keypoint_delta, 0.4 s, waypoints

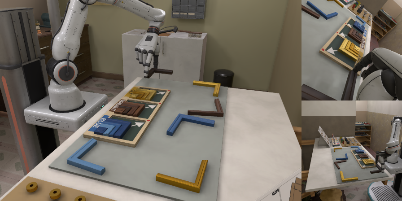R 2 396 1233, -1 100 -1, -37 -2 -93, 80, tips 22 -2 177, 21 135 179, 9 63 89, -14 60 80, -31 60 73. Base. Camera 472, 0 42 91, 100 0 0

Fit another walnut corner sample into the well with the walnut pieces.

R489482433519499472481500529t501518502i500482502m500501500r500500500l500500500
